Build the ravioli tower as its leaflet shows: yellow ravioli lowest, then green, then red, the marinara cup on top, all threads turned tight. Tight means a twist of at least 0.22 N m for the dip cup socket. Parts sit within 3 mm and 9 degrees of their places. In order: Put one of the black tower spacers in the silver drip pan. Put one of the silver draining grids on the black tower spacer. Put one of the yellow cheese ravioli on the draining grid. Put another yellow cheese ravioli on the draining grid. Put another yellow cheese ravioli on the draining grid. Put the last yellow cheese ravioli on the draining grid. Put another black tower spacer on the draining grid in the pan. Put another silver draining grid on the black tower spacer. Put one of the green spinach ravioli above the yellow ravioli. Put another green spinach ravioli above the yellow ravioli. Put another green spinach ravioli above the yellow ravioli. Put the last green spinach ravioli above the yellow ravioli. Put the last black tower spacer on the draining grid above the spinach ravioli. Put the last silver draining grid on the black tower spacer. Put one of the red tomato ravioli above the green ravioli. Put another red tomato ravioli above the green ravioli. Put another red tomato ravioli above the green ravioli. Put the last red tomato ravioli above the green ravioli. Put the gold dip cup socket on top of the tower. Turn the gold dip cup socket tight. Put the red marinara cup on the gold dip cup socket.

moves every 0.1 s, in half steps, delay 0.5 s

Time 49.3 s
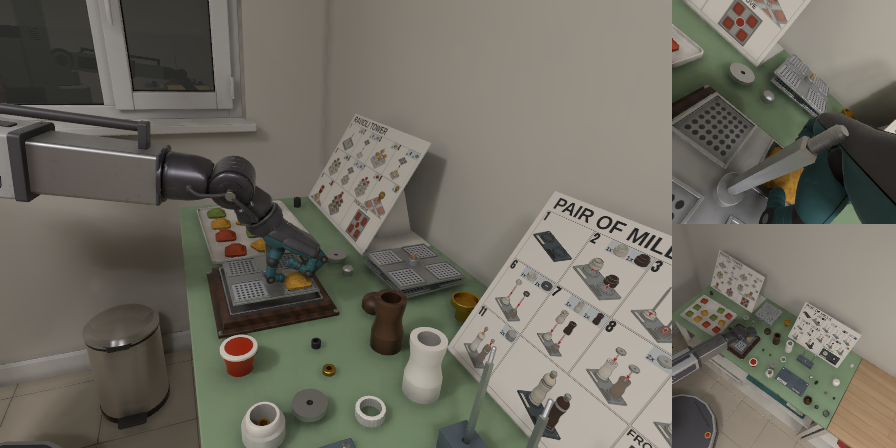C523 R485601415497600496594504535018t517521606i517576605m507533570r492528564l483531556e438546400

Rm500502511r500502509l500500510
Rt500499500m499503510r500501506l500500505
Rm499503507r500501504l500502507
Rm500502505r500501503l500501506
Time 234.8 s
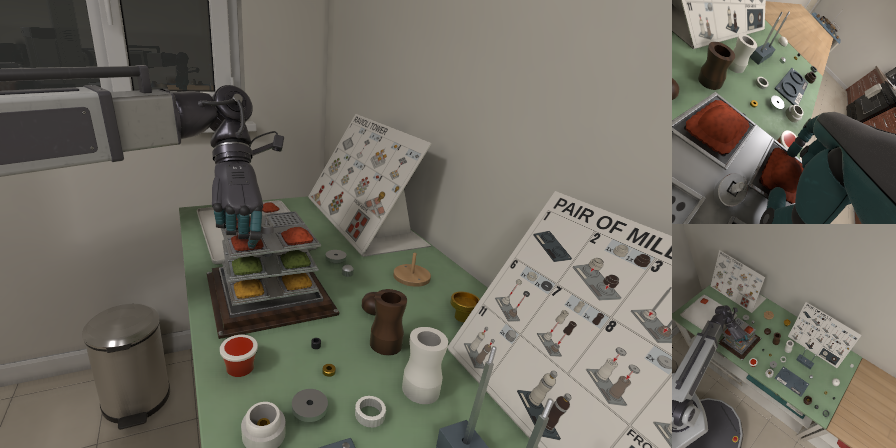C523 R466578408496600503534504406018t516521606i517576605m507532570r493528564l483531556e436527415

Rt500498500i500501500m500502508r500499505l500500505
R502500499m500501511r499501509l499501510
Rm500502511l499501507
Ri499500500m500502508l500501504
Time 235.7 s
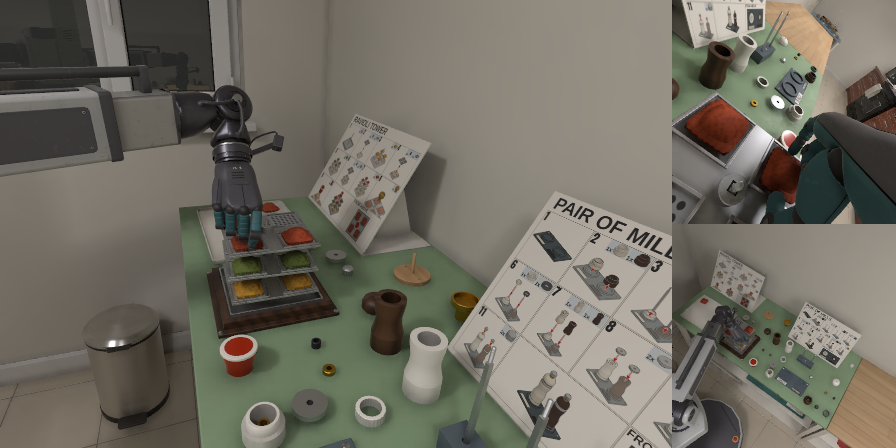C523 R466578408496600503534504406023t516518607i517579605m507534580r492529572l482531564e436527416

R501474498l500500503
R498466508500492500500
R495466524500480500500
R488474555502468501500
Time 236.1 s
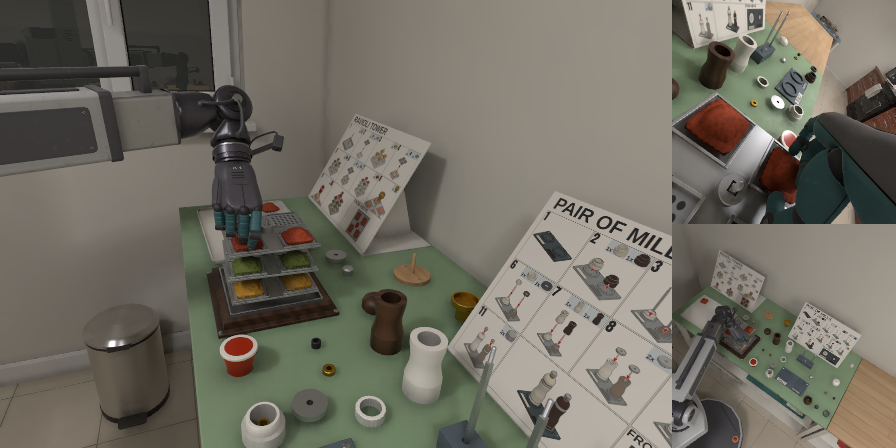C523 R466578408496600503534504406025t516518607i516579605m506536586r492530576l482532567e436527416

R481484586501460502500
R477498608501454502500
R477510620501452502500
R481518624501452502500
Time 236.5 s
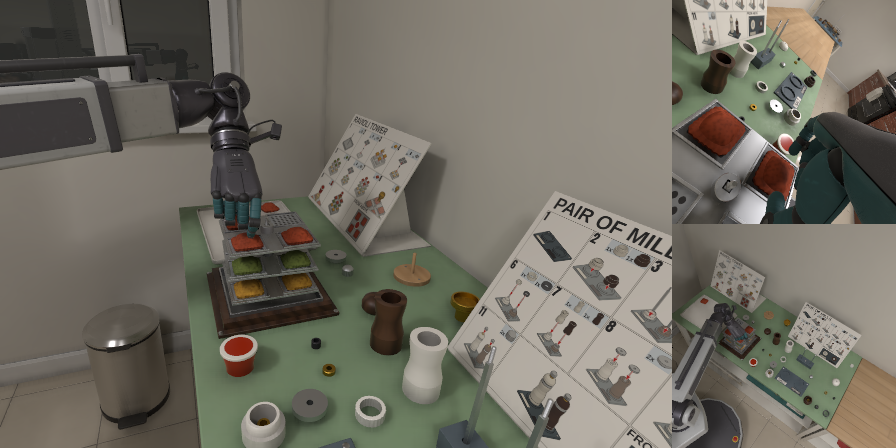C523 R465572409496600503538504407025t516518607i516579605m506536587r492531578l482532570e435523416

R485524623504454501500
R487530623504454501500
R489532622503452503500
R492536621503452503500
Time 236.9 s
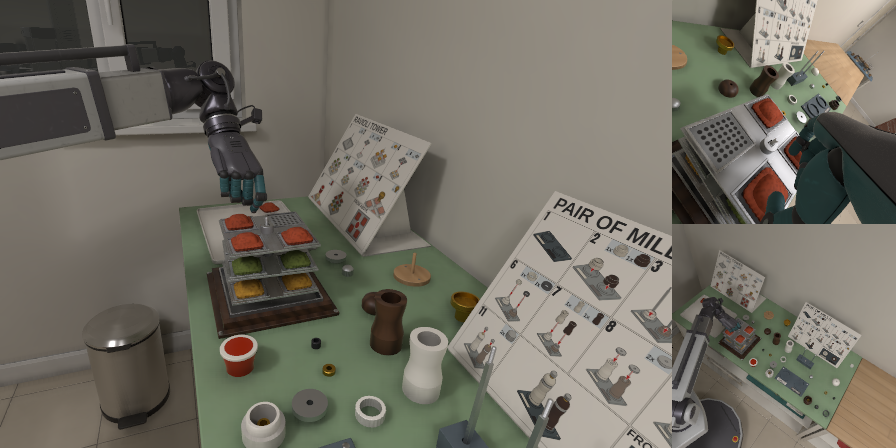C523 R461569429494600501564505424025t516518607i516579605m506536587r492531578l482532570e428520427

R494538619503454503500
R498540620503454503500
R499540618504454501500
R500542621504454501500
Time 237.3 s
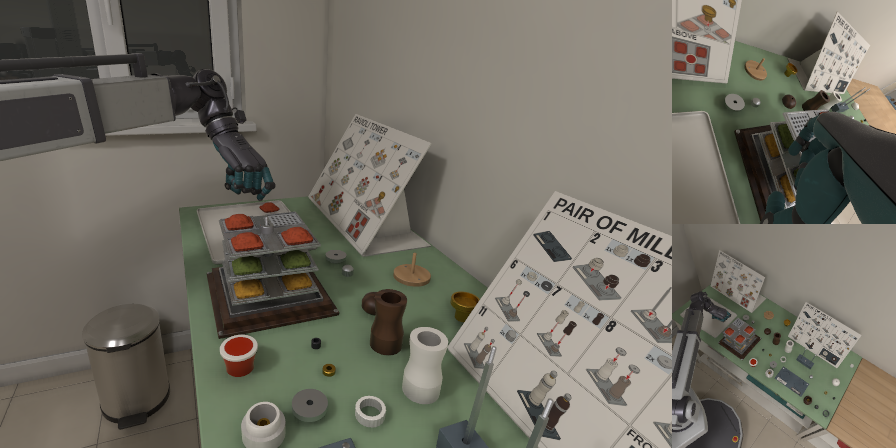C523 R457575457493600498587506451025t516518607i516579605m506536587r492531578l482532570e421523445

R501542619503456503500
R504542622505454504500
R503542618506454502500
R504540614504456501500
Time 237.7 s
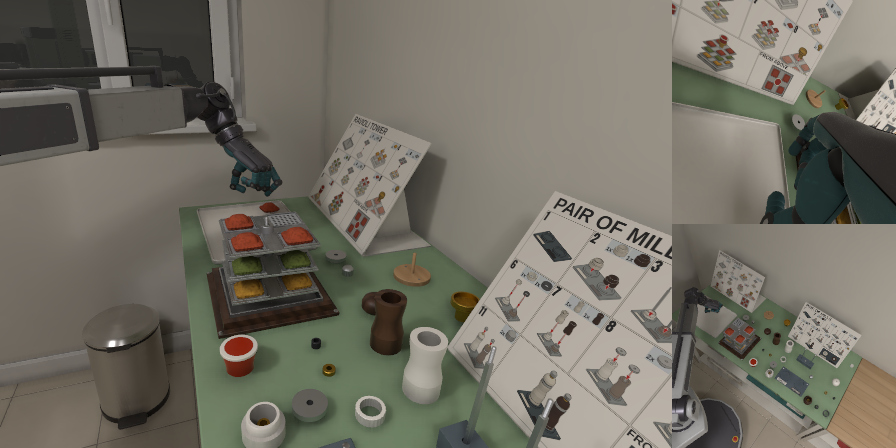C523 R456583483491600496598508484025t516518607i516579605m506536587r492531578l482532570e420529462

R504534601504458501500
R503528576504462501500
R502520549504470501500
R503518524504482501500
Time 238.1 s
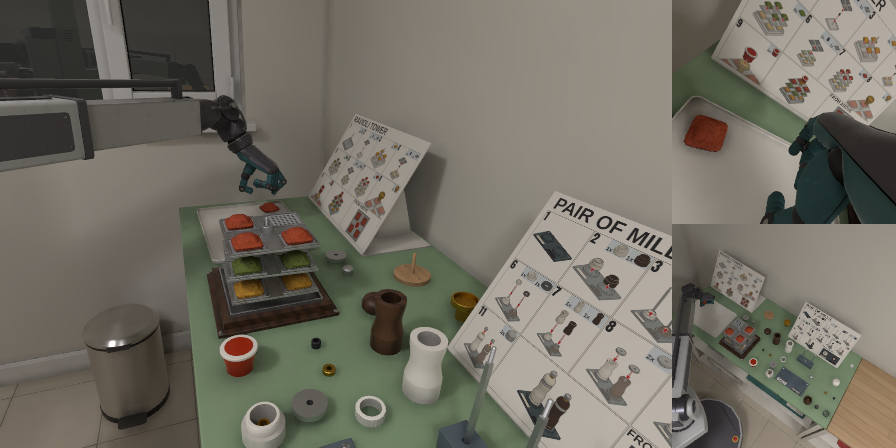C523 R456592510491599494598510518025t516518607i516579605m506536587r492531578l482532570e421537480

R503516505
R502512499501498502500
hold
hold
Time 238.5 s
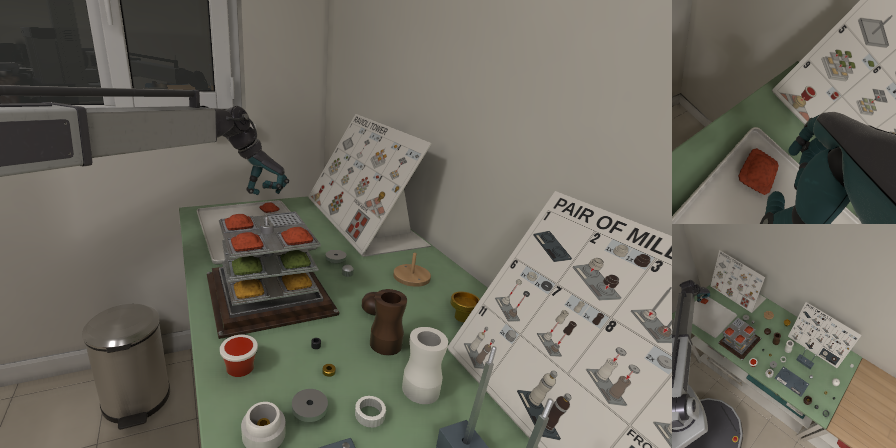C523 R456599529493599492588510546025t516518607i516579605m506536587r492531578l482532570e425543495

hold
R503508497
R503518497
R503528497
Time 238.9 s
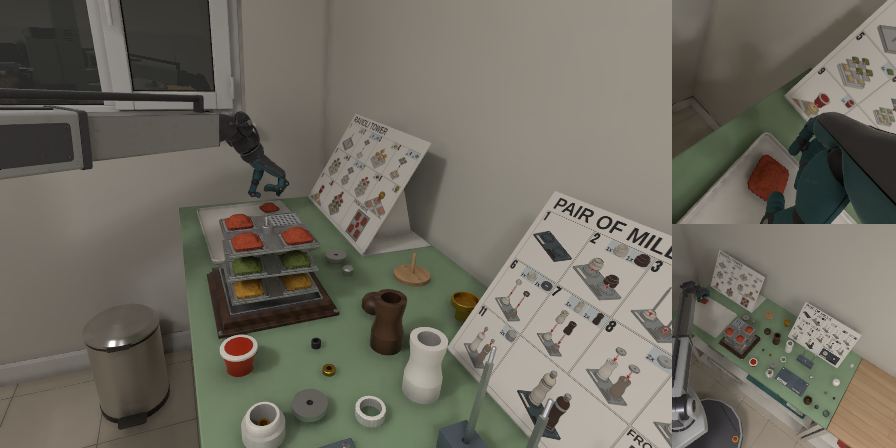C523 R456602532492599492585511551025t516518607i516579605m506536587r492531578l482532570e426546496

R501534498501500498500
R501530498
R501522498
R502510499
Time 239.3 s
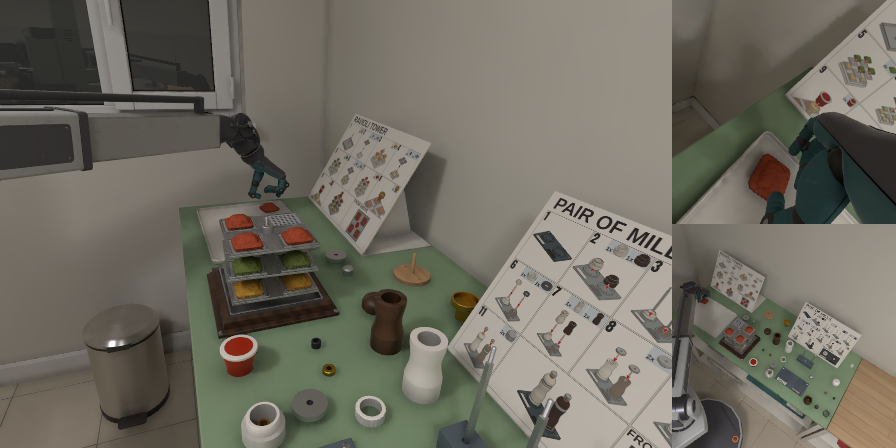C523 R456604531492599492585511551025t516518607i516579605m506536587r492531578l482532570e427547496

hold
Rt500501499i500498500
Rt501504498i501495500
Rt501504498
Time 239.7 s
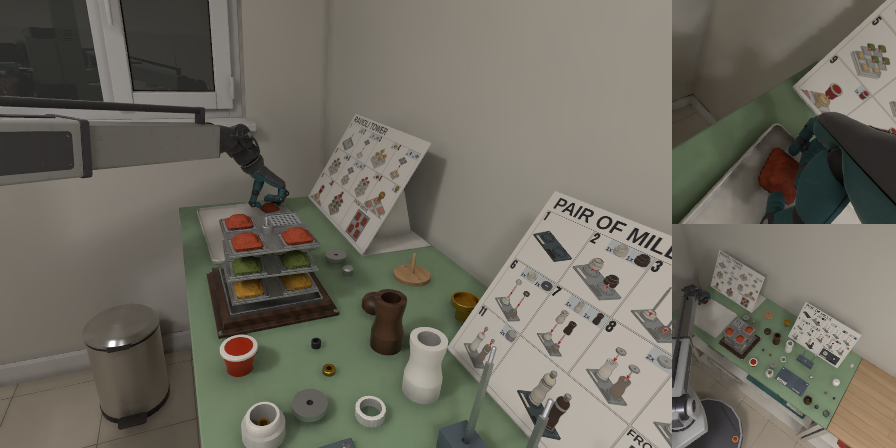C523 R456610531493599492585510551025t516518607i516579605m506536587r492531578l482532570e426553496

Rt500501500i500499500
Rt500504500i501495499m500500498r500500498l501500499
Rt500508498i501491497m500498496r500499496l501499496
Rt501511497i502489496l502499496
Ri501490497m501498496r500499496l502499496
Rt500512497i501490498m501498496r500499496l502500496
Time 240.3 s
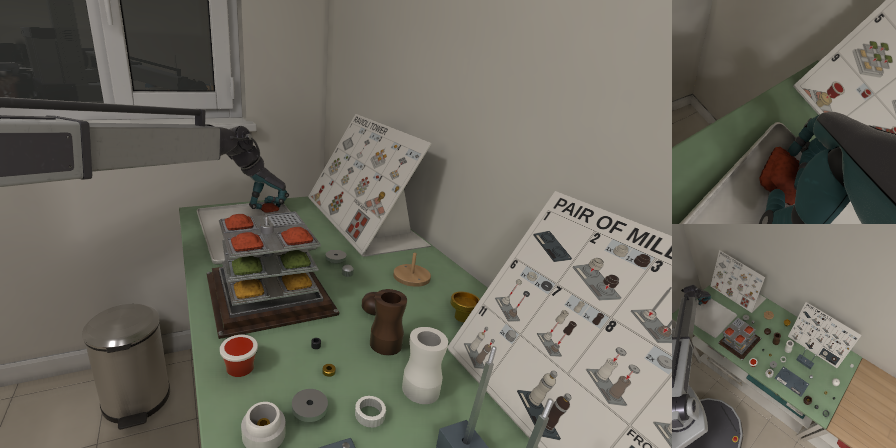C523 R456611531493599492585510551022t517519606i517578605m506536587r492531578l482532570e426554496

Rm501499496r500499496l501499496
Rm500499496r500499496l501499496
Rt501511496m500499496r500499496l500499496
R501488496m500499496r500499496
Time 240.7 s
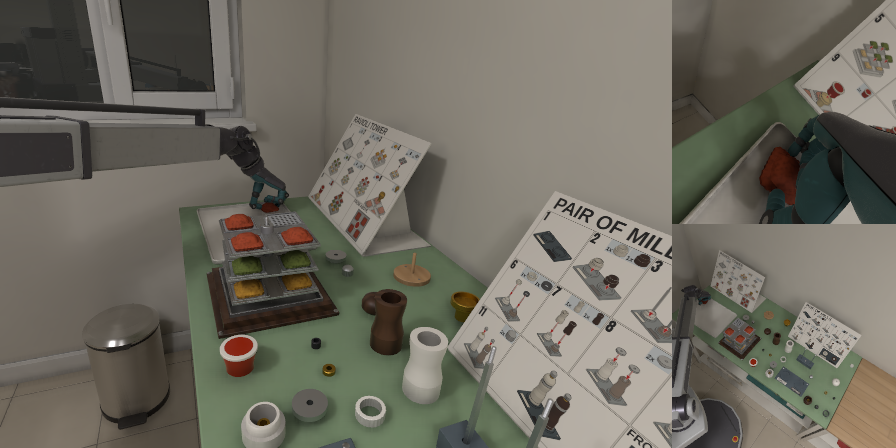C523 R456611531493599492585510551020t516520606i517576604m506535583r492530576l482531567e426554496

R501474496m500499496r500499496l500500498
R506464487500502500500m500499496r500499496l500501498
R508462473500504500500
R514458444500504500500m500500497r500500497l500501498
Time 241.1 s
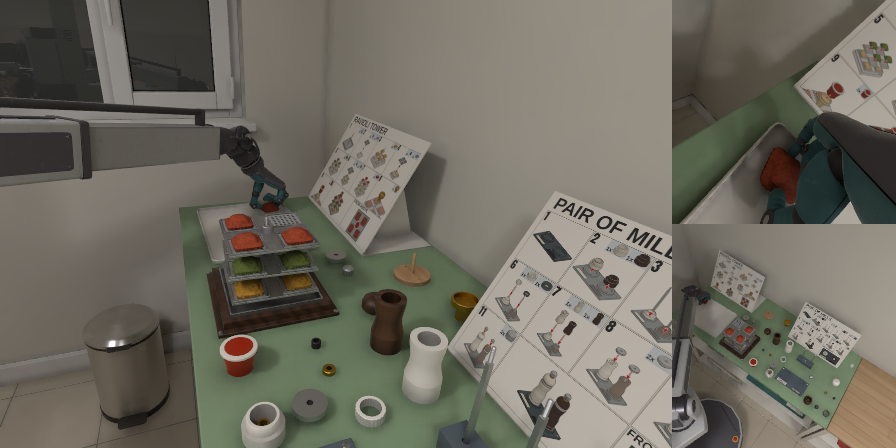C523 R456611531493599492585510551018t516520606i517575604m507533579r492529572l484530562e426554496

R521454412500506500500
R528452391501506498500
R527452385501506498500m500501498r500501498
R529450379501506498500
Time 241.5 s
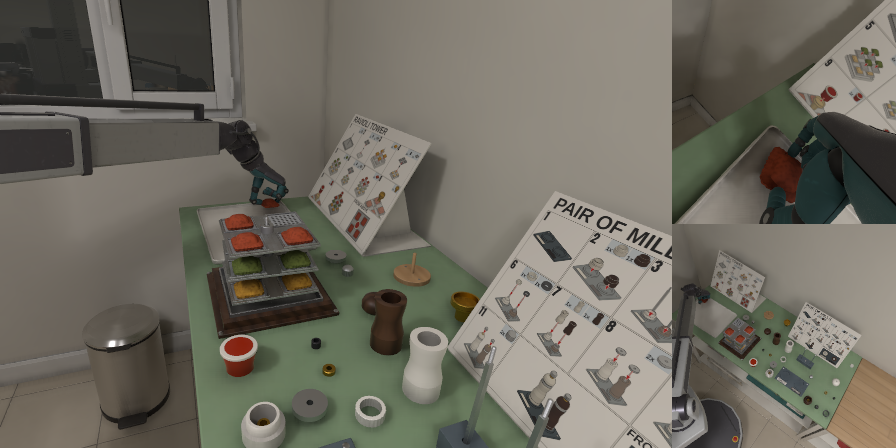C523 R456606530493599492586510551017t516521606i517576605m507532574r492528567l483530559e426550495

R529454379501506498500
R529454379501508498500
R531456380
R531458378498506499500
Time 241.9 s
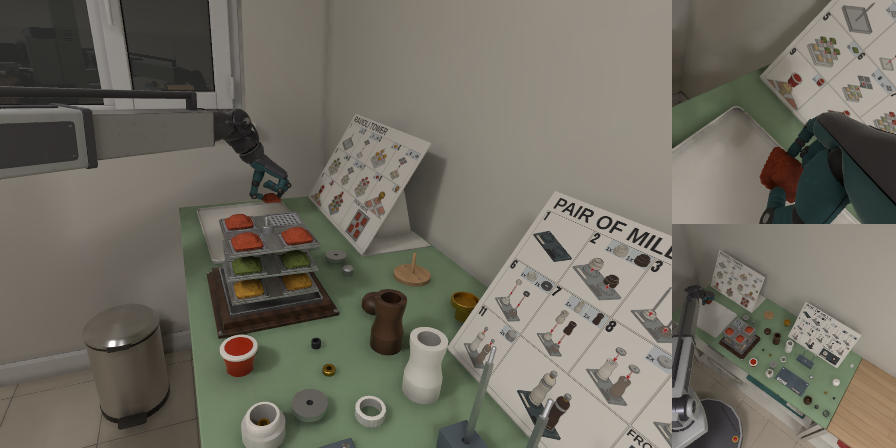C523 R460597513494600493588509547017t516521606i517576605m507532571r492528565l483531556e428542479

R529456379499508498500
R530456377501508498500
R531458380501508498500
R530462384499508498500
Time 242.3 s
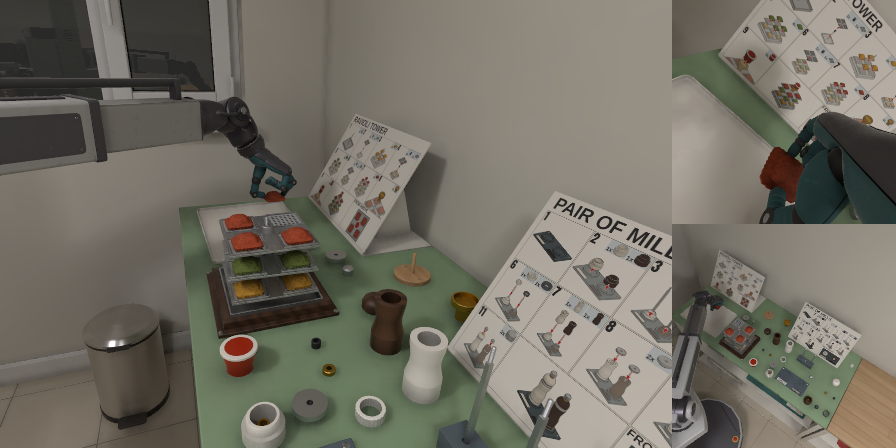C523 R466586487495600495590507543017t516521606i517576605m507532569r492528564l483531556e430533454

R527466393499506498500
R521476414498506499500
R517488442500506500500
R510504472i502489496
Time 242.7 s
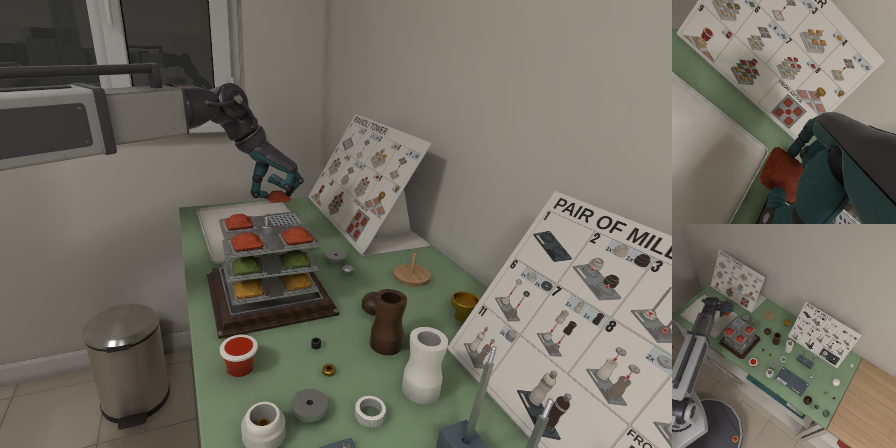C523 R472577461496600496592505538017t516521606i517576605m507532569r492528564l483531556e432526431

R505514489
R503512497498500499500
hold
hold
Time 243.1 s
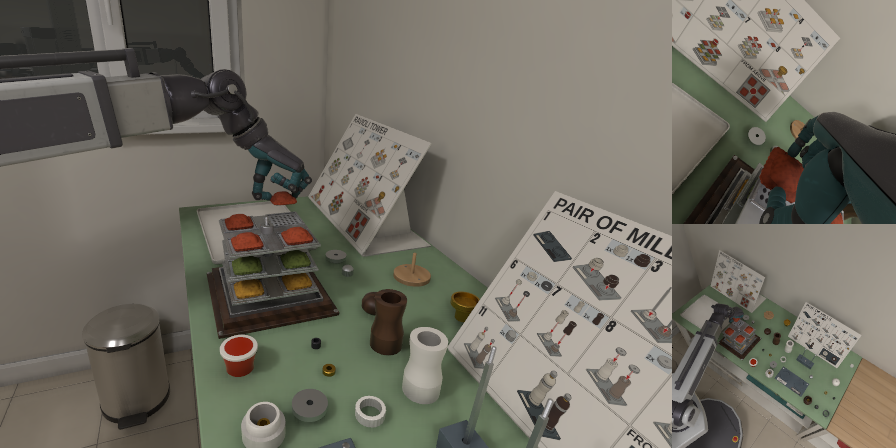C523 R477570439497600496594504533017t516521606i517576605m507532569r492528564l483531556e434520412

R501506498
R500514500
R502520501
R502522499
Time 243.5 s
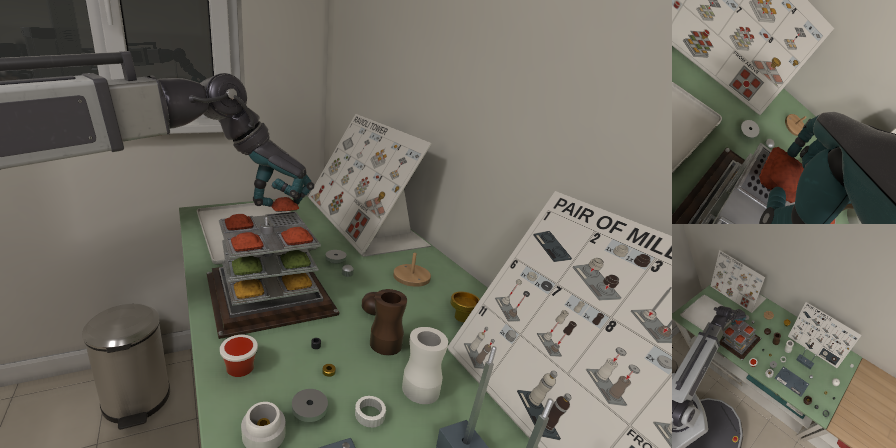C523 R478571435497600496595504532017t516521606i517576605m507532569r492528564l483531556e434522409

R503520497
R502516499t500507498i501492498
Rt500503499i500497499
R501502498t500499500i500501500r500500501
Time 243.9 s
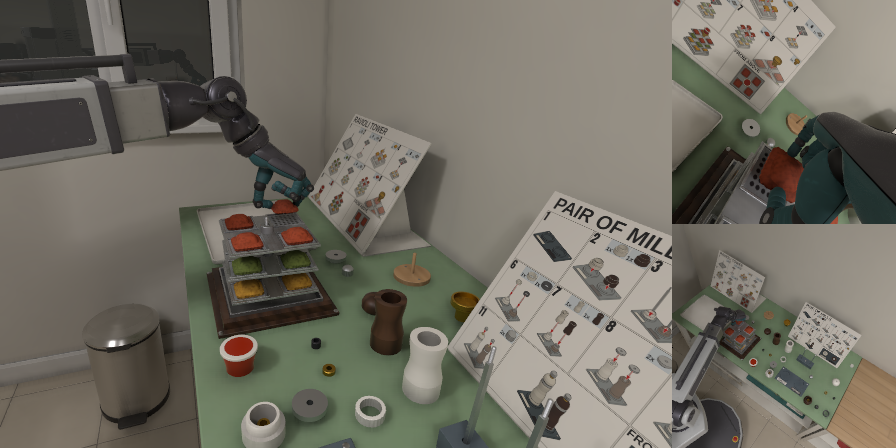C523 R477573435497600496595504532017t516521606i517576605m507532569r492528564l483531556e434523410

Rr500500501
Rt500499501i500502500r500500499
Rt500498501i500502500r500500499
Rt500497501i500503501
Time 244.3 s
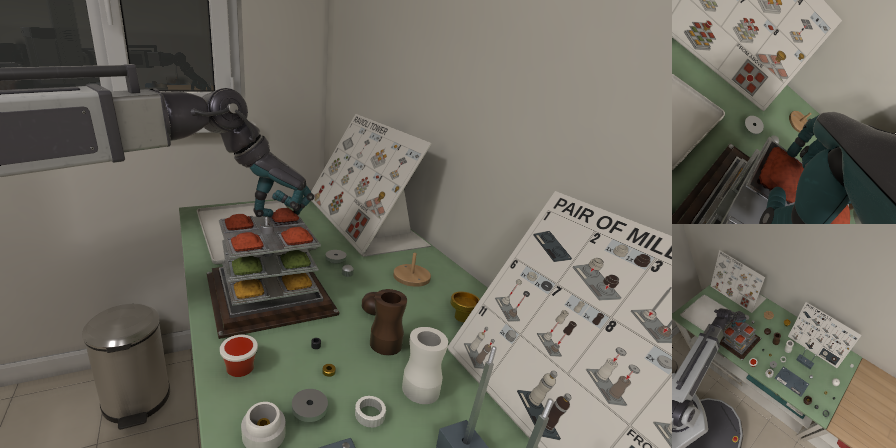C523 R478577435497600496595504532018t516521606i517576605m507532569r492528564l483531556e434527410

Ri500502500m500501507r500500503l500500505
R502498499t500498500m500501511r499501509
R502492499m499502512l499500507
R503482497m499503510l499501509
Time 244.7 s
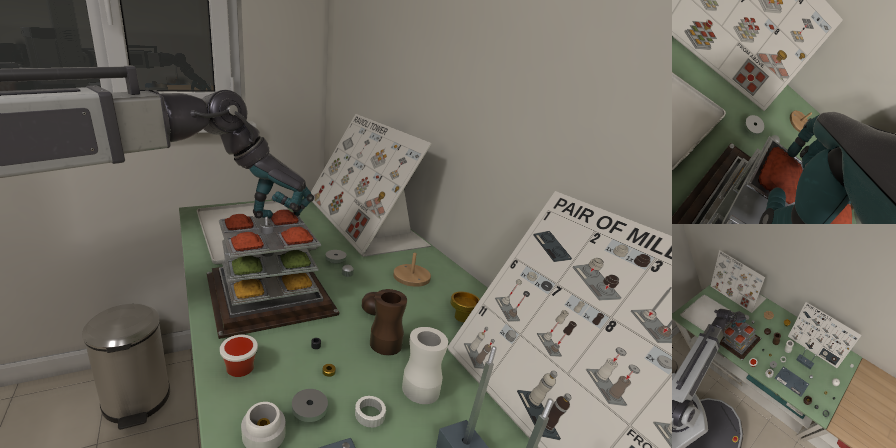C523 R478578435498600496595504532019t516520606i517577605m507532569r492528565l483531556e434527410

R501468496m499503507r500502506l499501509
R501460498i499500500m500502504r500502504l500501505
R502464499l500501504
R502476499m500500501r500501501
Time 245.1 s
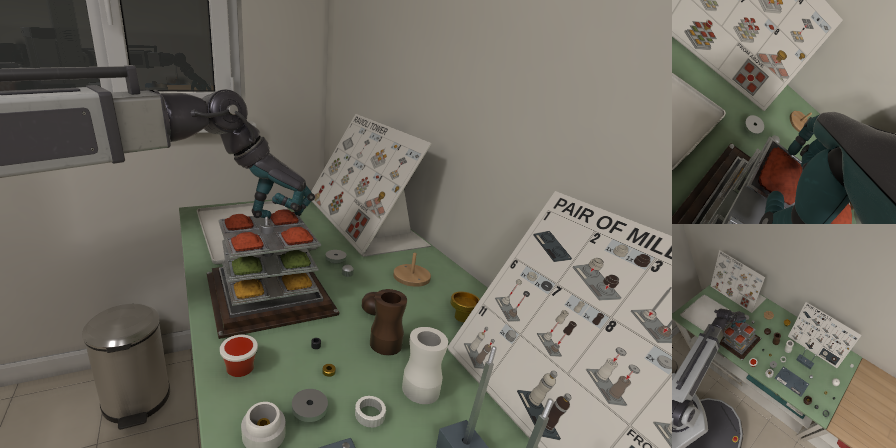C523 R478577435497600496595504532023t516517607i517579605m507533578r492529570l483531560e434527410

hold
R502498499
hold
hold
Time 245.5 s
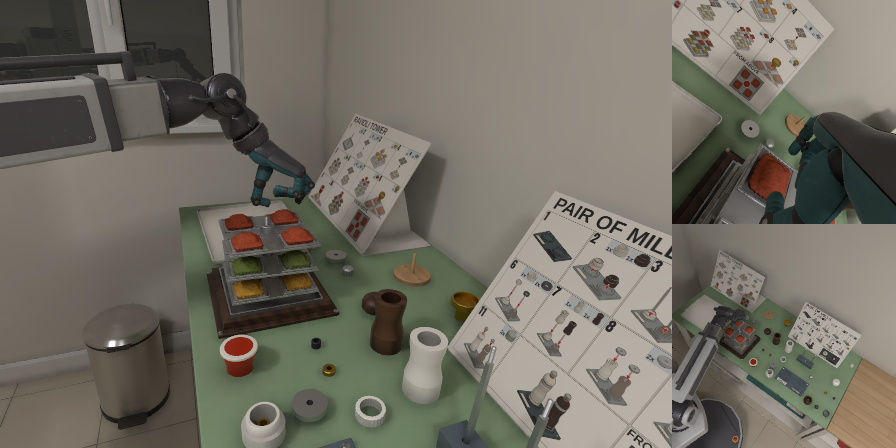C523 R478570435498600496595504532025t516517607i516579605m506536586r492531577l482532569e434522410

hold
Rt500498503i500503505m500502504
Rt501491509i502511512m499514520
Rt501482514i504519514m499533533
Rt499477512i505519509m500553531
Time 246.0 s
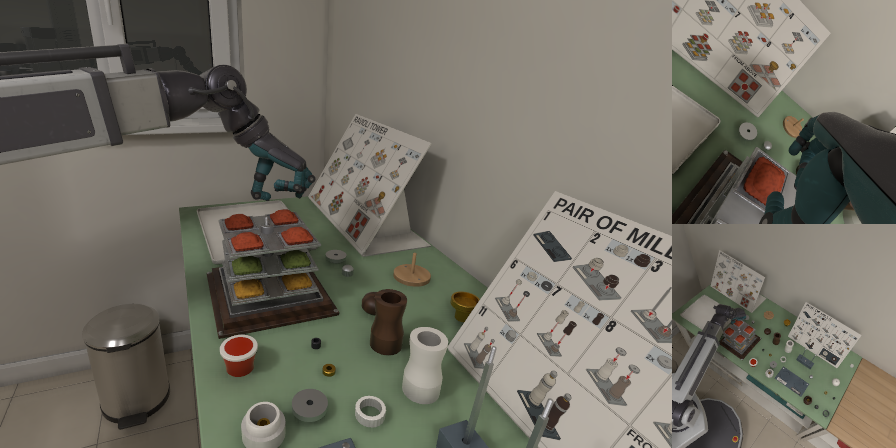C523 R478568435497600496595504532025t516517607i516579605m506536587r492532578l482532571e434519410

Rt499482506i505510503m501548518
Ri504506500m501535504
Rt499496500m501520499
hold
R503498497t499503500i501499500m500499499
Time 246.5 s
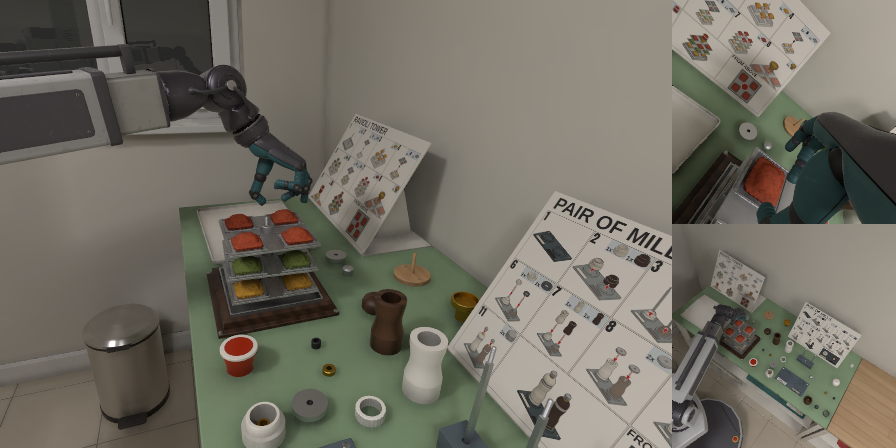C523 R478568435497600496595504532056t517504619i518594619m505557613r492532578l482532571e434519410

R511492497t500507500i500496502m500492500
R526488495t500510500i500493502m500488500
R555488491502498501500t500510500i500491503m500488501
R583490487502498499500t500510500i500491502m500495500
